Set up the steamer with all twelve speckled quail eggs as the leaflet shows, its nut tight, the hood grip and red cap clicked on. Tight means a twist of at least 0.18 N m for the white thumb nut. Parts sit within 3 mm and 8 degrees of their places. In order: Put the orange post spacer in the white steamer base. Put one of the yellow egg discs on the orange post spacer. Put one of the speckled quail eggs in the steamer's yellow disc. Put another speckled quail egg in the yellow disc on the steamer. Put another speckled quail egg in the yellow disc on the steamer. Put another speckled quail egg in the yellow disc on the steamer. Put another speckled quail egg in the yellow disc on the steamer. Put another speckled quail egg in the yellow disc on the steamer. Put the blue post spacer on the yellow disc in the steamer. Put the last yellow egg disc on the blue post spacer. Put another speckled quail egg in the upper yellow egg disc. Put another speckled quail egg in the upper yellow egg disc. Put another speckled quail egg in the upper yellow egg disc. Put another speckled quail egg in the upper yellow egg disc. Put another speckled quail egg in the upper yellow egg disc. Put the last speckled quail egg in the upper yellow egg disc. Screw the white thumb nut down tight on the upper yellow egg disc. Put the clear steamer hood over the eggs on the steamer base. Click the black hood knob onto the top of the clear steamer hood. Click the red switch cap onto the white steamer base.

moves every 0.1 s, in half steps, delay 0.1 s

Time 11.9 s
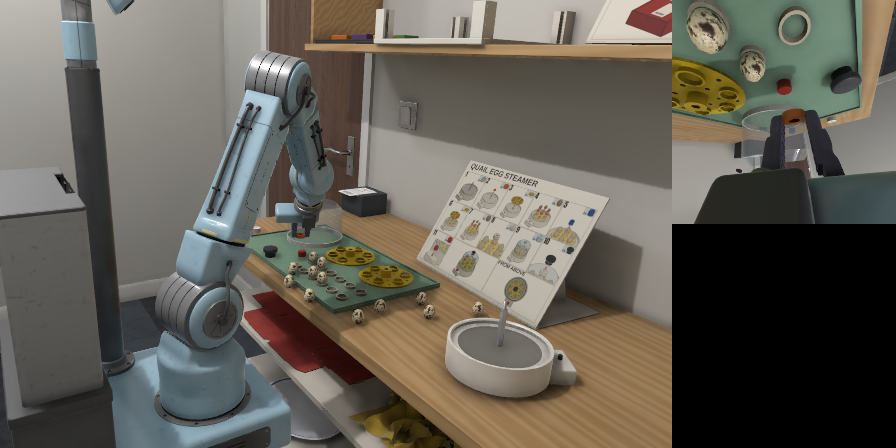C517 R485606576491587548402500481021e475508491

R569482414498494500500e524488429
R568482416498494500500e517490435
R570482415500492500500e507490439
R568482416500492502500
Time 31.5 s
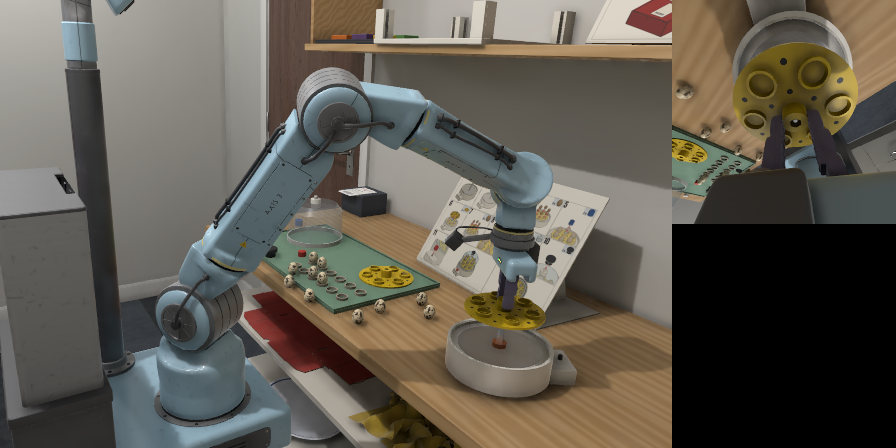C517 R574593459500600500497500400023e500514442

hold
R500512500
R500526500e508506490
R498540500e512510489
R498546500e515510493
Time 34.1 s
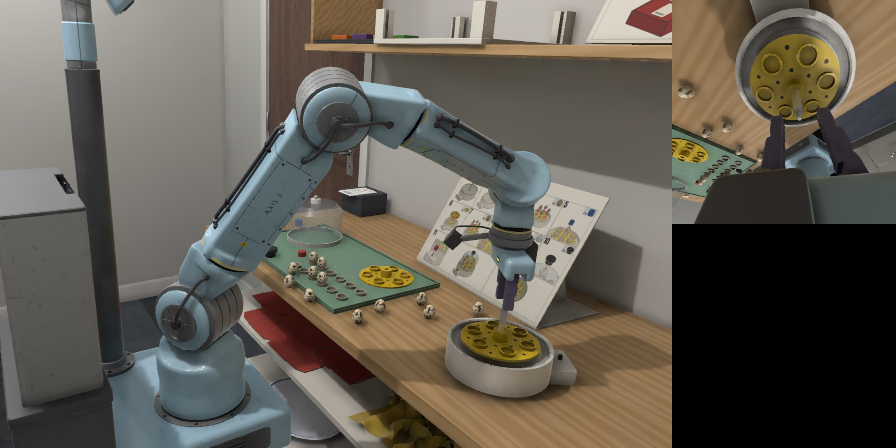C517 R574590461500600500497500400033e499514443

R465518573500496500500e490492521
R460546580500494500500
R461552576
R459554578500496500500
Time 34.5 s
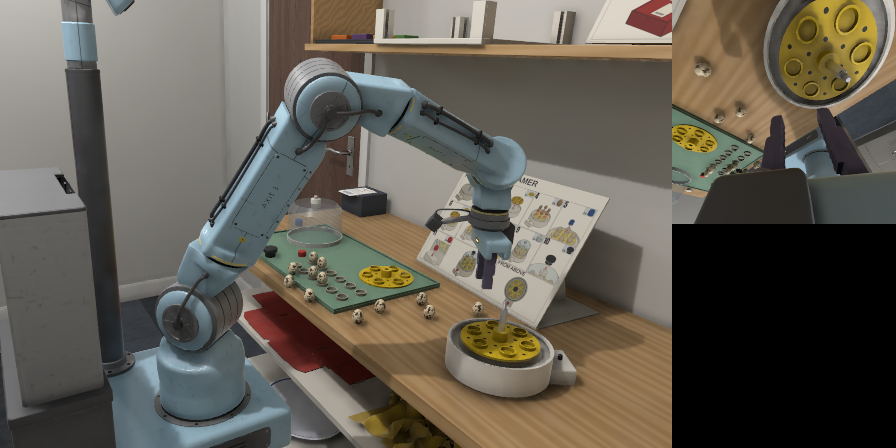C517 R566591477500600500500500400033e496511449

R461554578500496500500
R461554576500496500500
R463554573500496502500
R462552572500496502500
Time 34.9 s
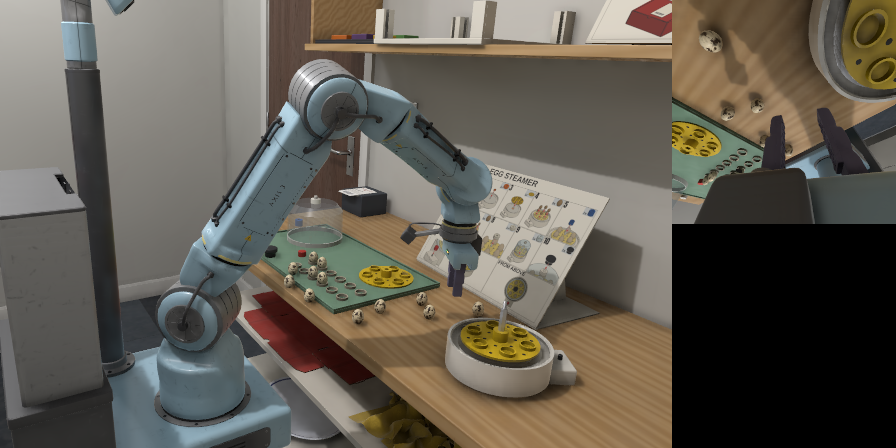C517 R559602492501600500503500400033e498512454

R467546566500496500500e522514528
R476534550
R484522532502498500500
R491510514
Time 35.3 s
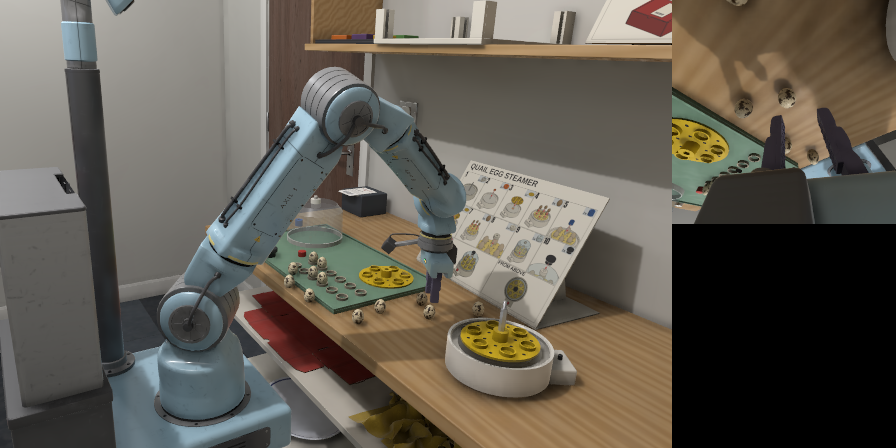C517 R552612506500600500505500400033e502515461

hold
R500500500
hold
R502502500
R506510499
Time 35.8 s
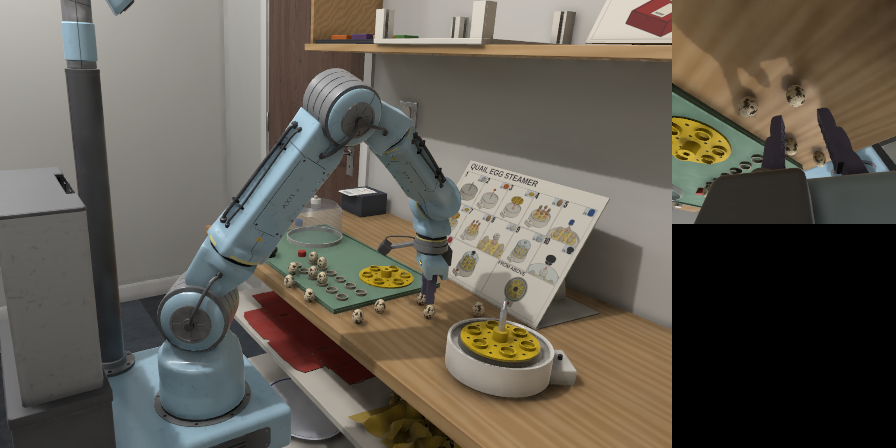C517 R551613508500600500506500400033e503515462

R510520498
R510530498
R506536499
R502530500
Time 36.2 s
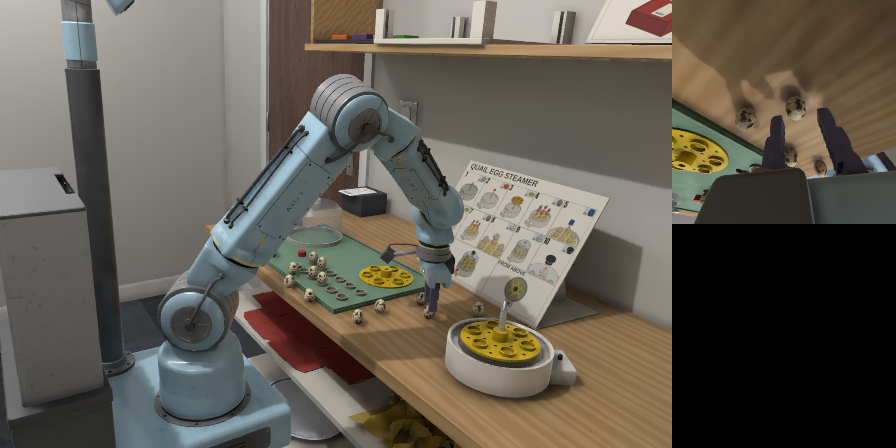C517 R553619507500600500506500400033e507518462

R500520500500500500488
R500510498
R499504496
hold
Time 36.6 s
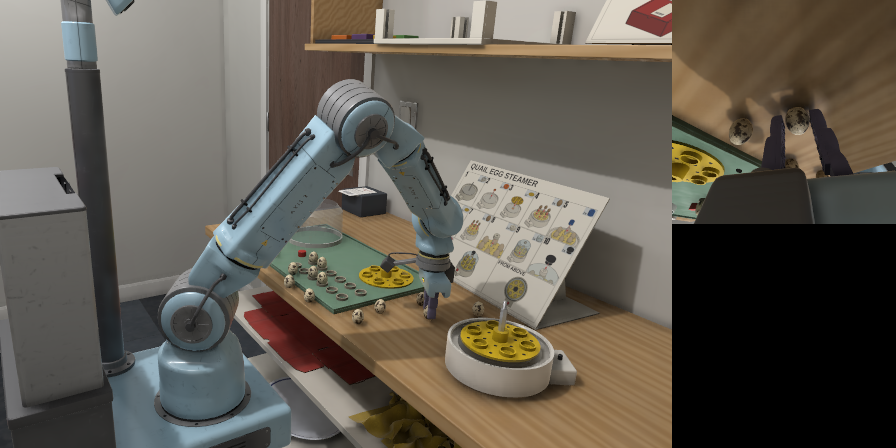C517 R553622507500600500506500400024e508519463

hold
hold
R500484500
R503468497
R519456486
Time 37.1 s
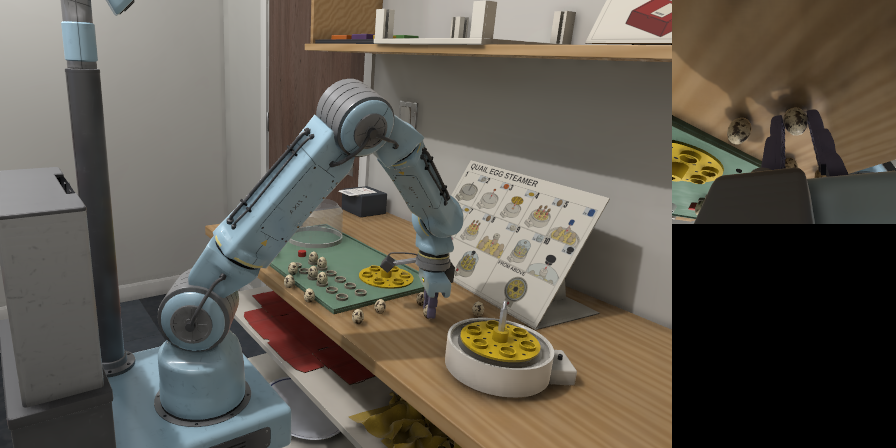C517 R553620507500600500506500400023e506518462

R541452473500498500500
R559458459
R571464450500496500500
R575468447e526518468
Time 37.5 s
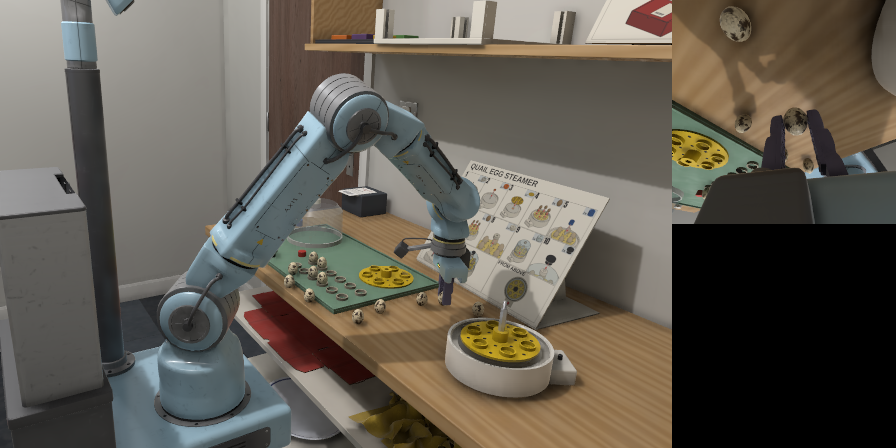C517 R561611501500600500507500400023e506517459

R576468443500498500500
R566466437500496500500
R557464433
R547460424500496500500
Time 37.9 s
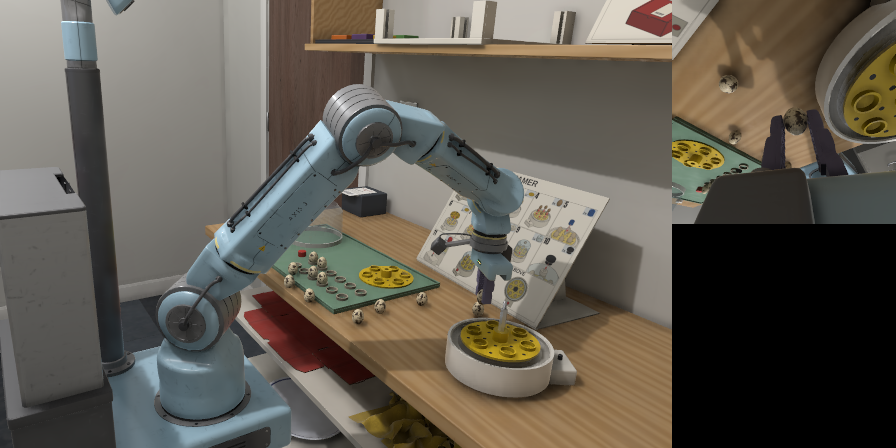C517 R576604488500600500510500400023e511521452

R536460421
R523458417500498498500
R513460415500496498500
R503462420
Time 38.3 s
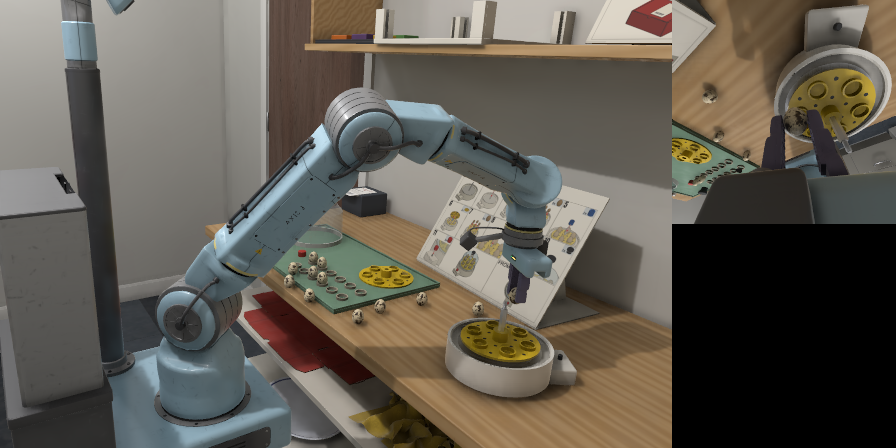C517 R584595471500600500512500401023e510521446

R499466427500498500500e483492467
R498472445500498500500
R500482463
R498492482
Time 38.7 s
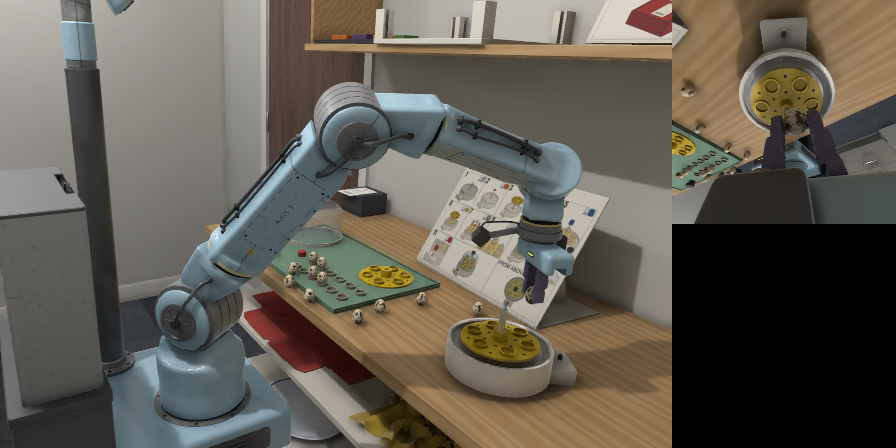C517 R584587455500600501514500401023e506519439

hold
hold
hold
R500516500
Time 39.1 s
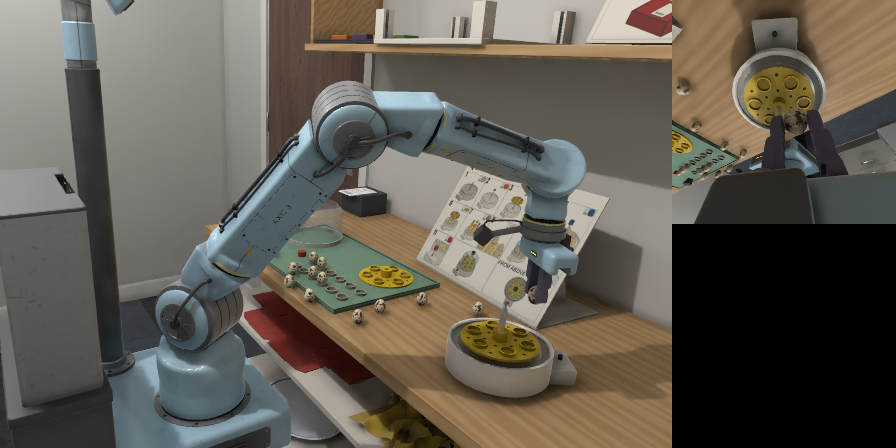C517 R584586453500600500514500401023e505519438

R500536500
R500560500
R500572500
R500568500
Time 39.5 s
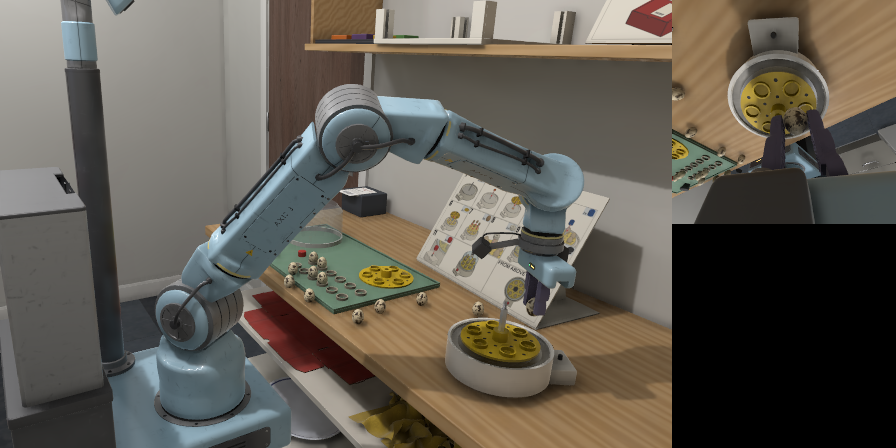C517 R584596453500600500514500401023e508521437

R500554500
R500534500
R500520500500500500503
R498510500
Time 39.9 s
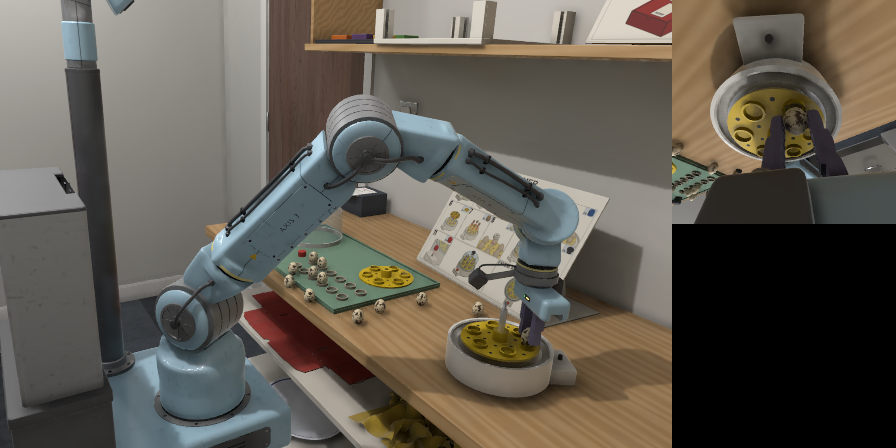C517 R584606453500600500514500401023e511523437

R500504500
hold
R500500502500500500505
hold
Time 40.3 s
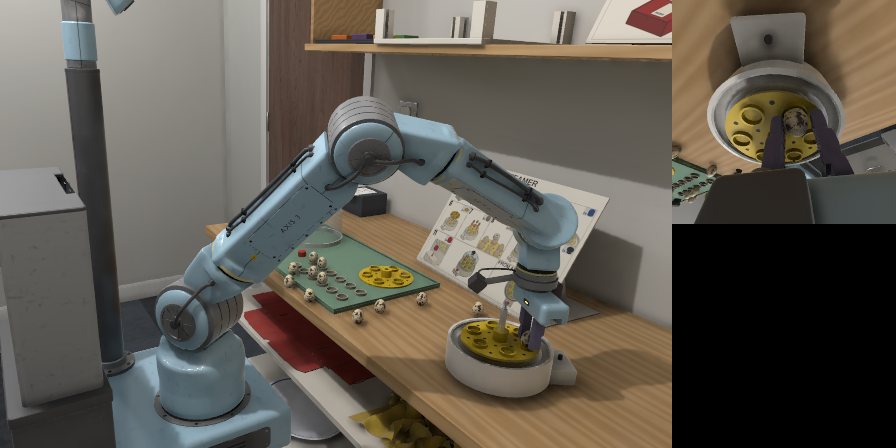C517 R584607453500600500514500401026e511524436

R499500504
hold
hold
hold
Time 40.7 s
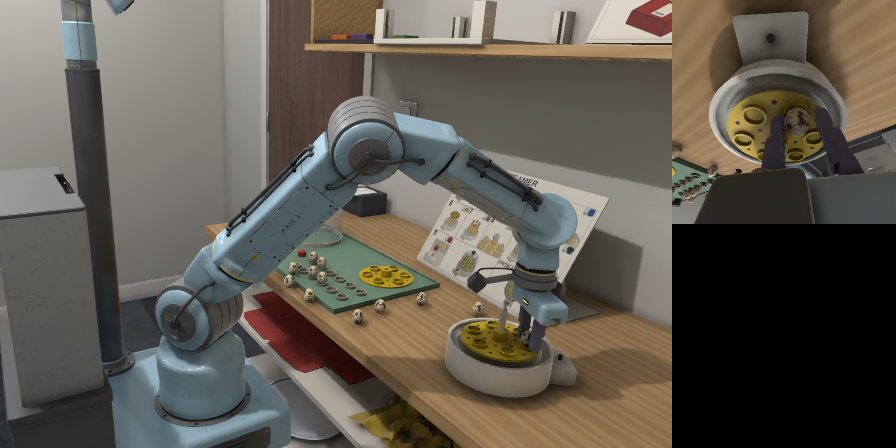C517 R584607454500600500514500401031e511524437

R500482500
R500464502e490492500
R499448516500506500500e488488509
R499446535498514500500e488486521
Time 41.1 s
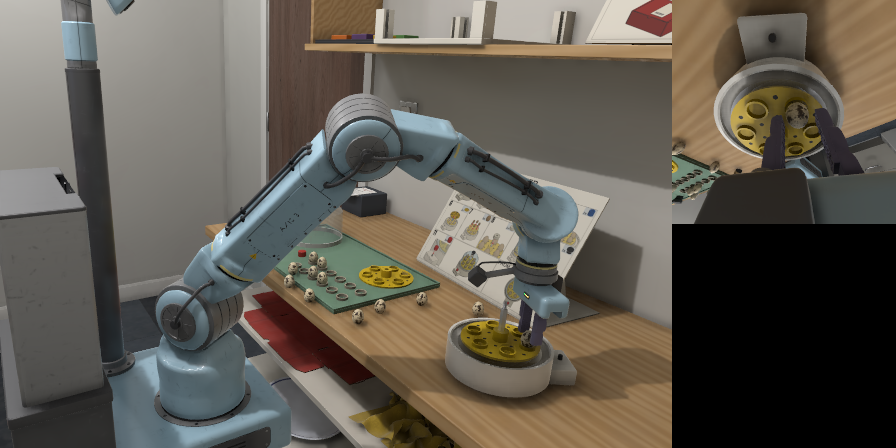C517 R584602454500600500514500401031e509522438

R497474564498528500500e500492537
R496508585500540500500
R498528595500544500500
R496532597500546500500
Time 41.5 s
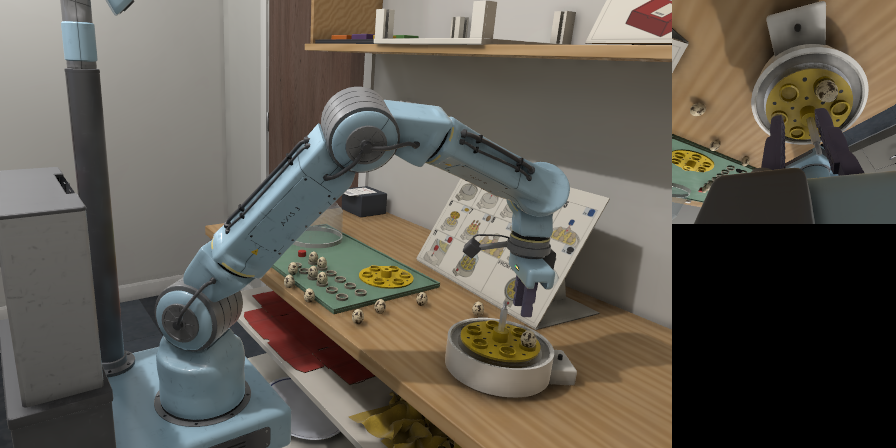C517 R583598466500600500495500400031e510521444

R497534599500546500500
R496532595500546502500
R496532595500546500500
R496534597500544500500
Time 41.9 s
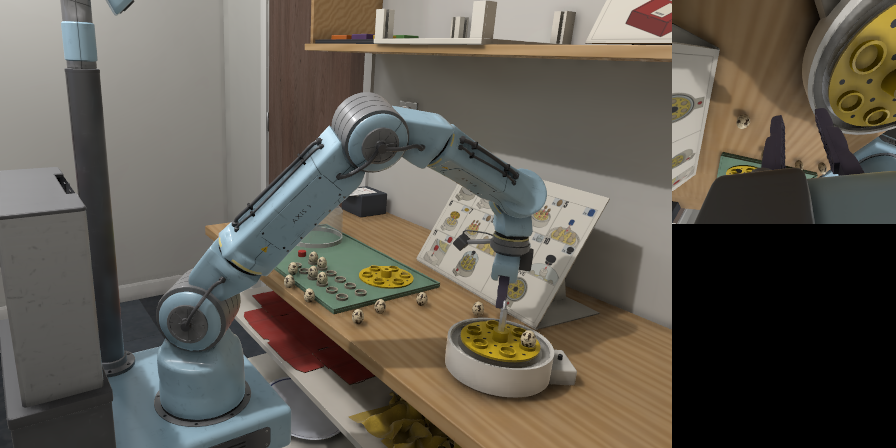C517 R583605487500600500461500408031e514524457

R495530589500540500500
R495528583500540500500e517524550
R497522562500530500500
R499514541502520500500
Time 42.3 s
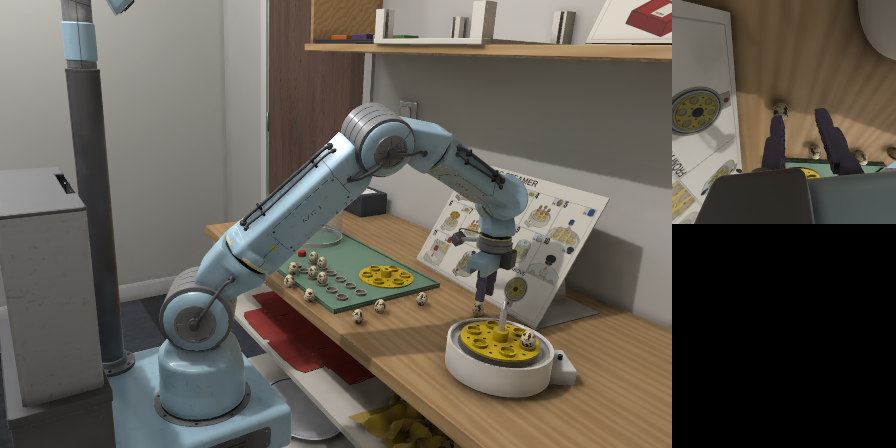C517 R582611507500600499434499425031e518529469

R498506521
R499502506500502500500
hold
hold
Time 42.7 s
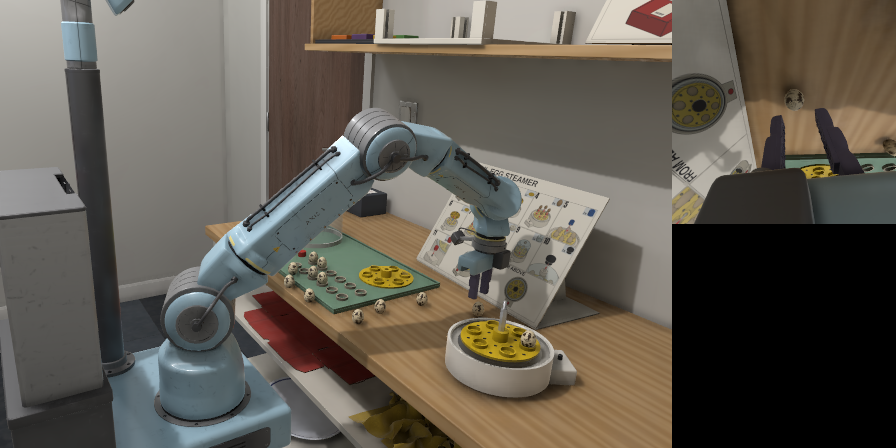C517 R582613513500600500427500431031e519530473

R502510500
R502522498
R502532498
R502534498
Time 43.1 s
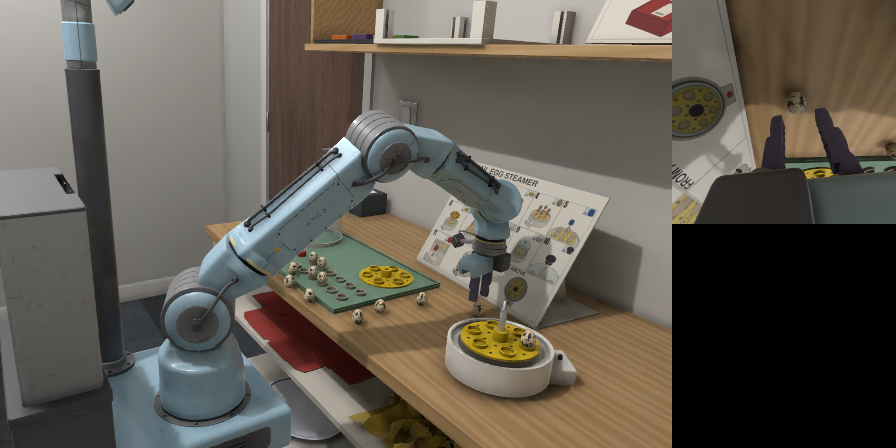C517 R582616513500600500428500431031e520531473

R502528500
R500520500500500500490
R500510498
R497504497
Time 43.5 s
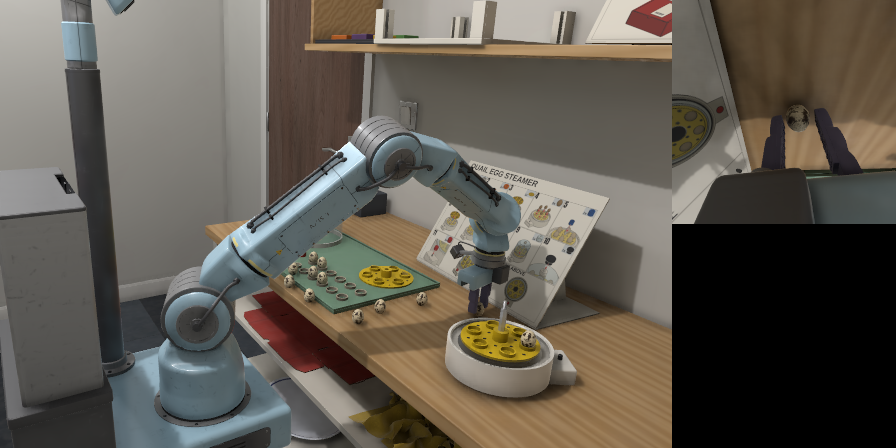C517 R582622513500600500428500431028e522534474

hold
hold
hold
R500480500
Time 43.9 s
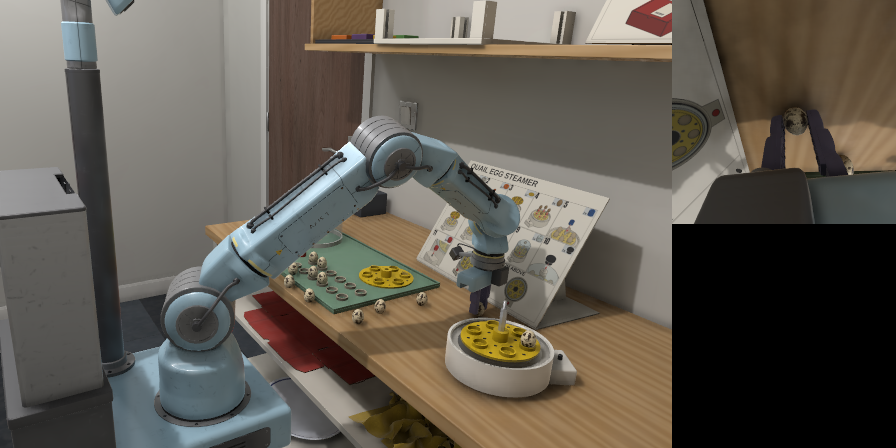C517 R582622512500600500428500431023e522533473

R502458498
R507434484
R518422468500502500500
R531428442
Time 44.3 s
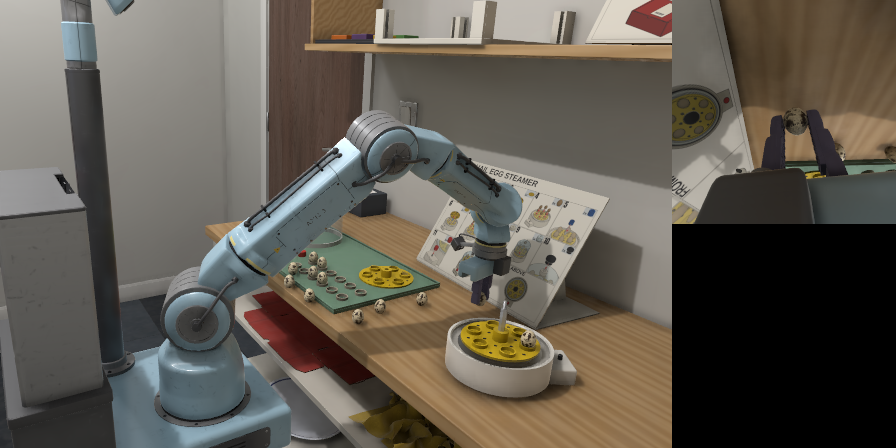C517 R583614511500600500428500431023e519530472

R539444422500504500500e501492457
R540456408500504500500
R535458405500504500500
R521460406500504500500
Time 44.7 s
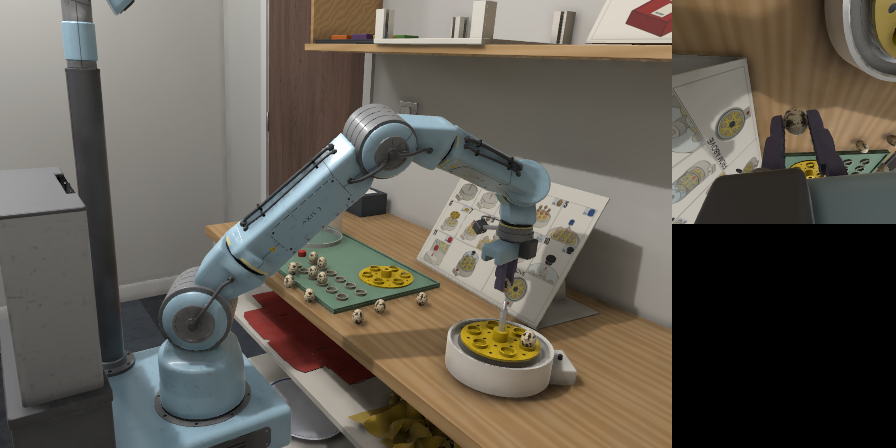C517 R590601495500600500426500433023e518528464

R503460401500504500500
R483458401500504500500
R469462404500504500500
R458464407500504500500
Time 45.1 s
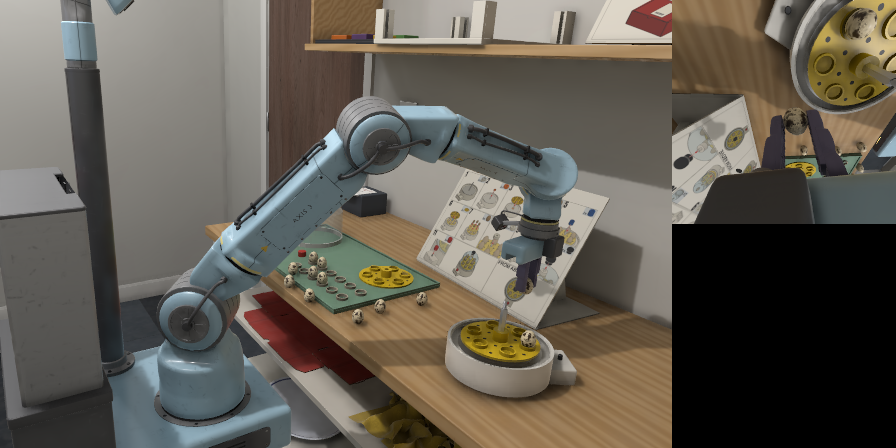C517 R591592474500600500424500435023e514523455

R454466410
R453470412500504500500e447466460
R457478421
R470500447
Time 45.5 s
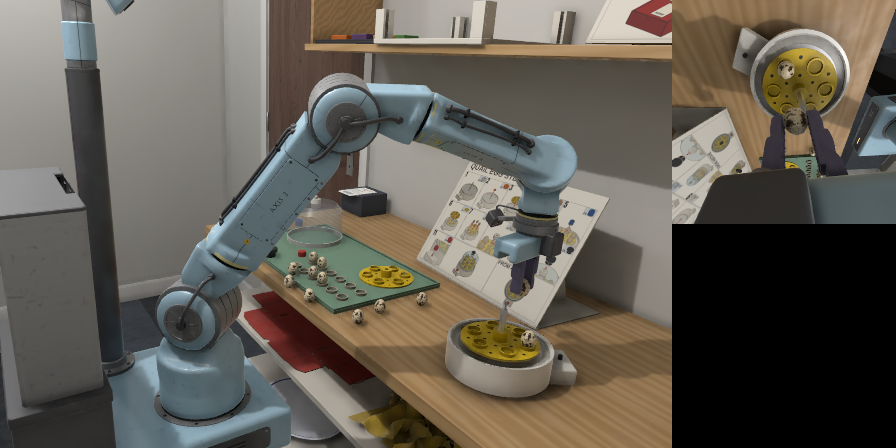C517 R580584452500600501422501438023e499514444

R484520473
R496520493
R500508498
hold
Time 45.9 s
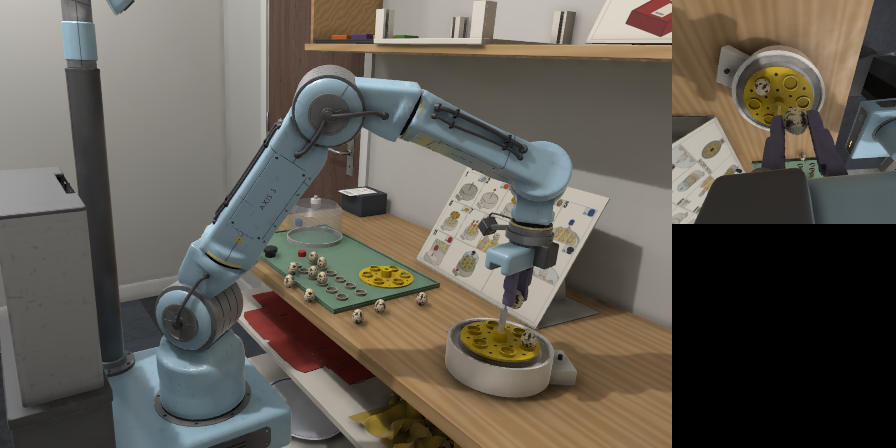C517 R576586447500600501422500438023e498513443

hold
R500516502
R500536502
R500558500
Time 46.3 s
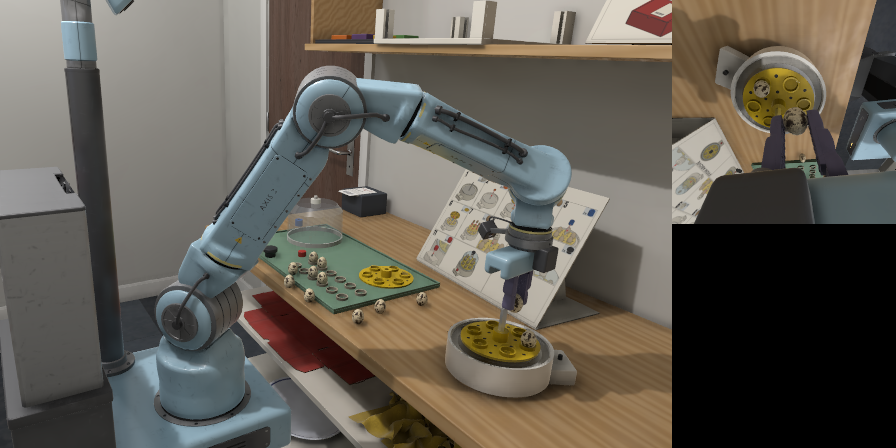C517 R576589447500600500422500438023e499513443

R498570500
R498568502
R498554502
R500536500
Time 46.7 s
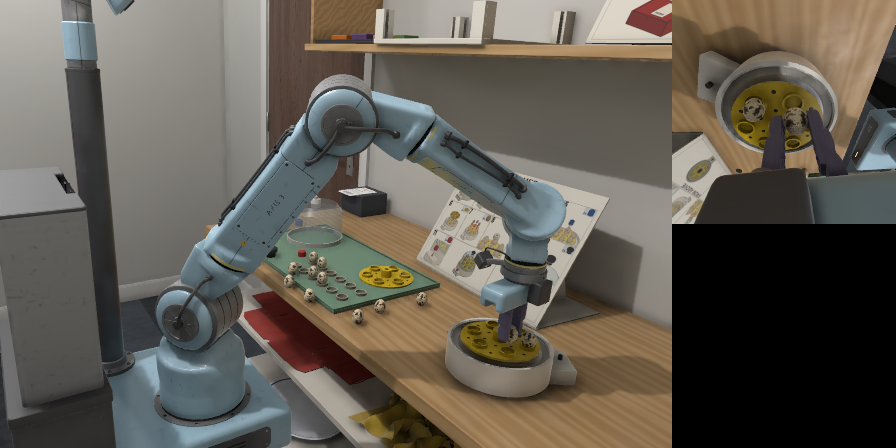C517 R576603447500600500422500438023e503516442

R500522500500502500503
R500510500
hold
hold
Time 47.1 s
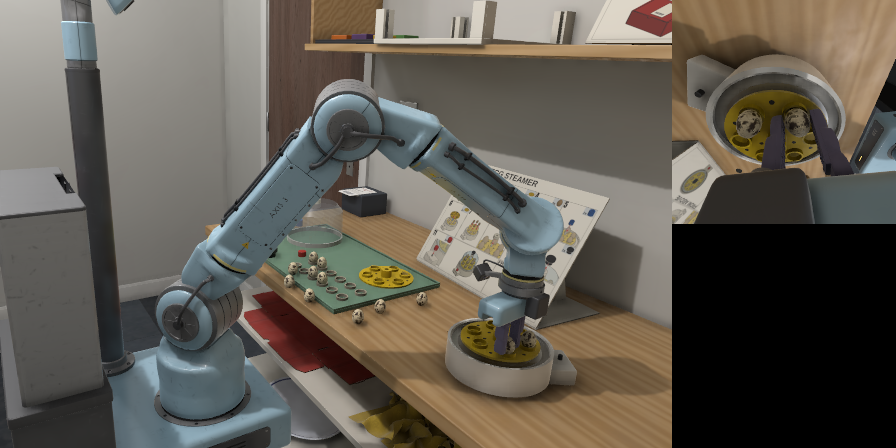C517 R576607447500600500421500438026e505518442

R500500502500498500505
R502500502
R502500502
hold
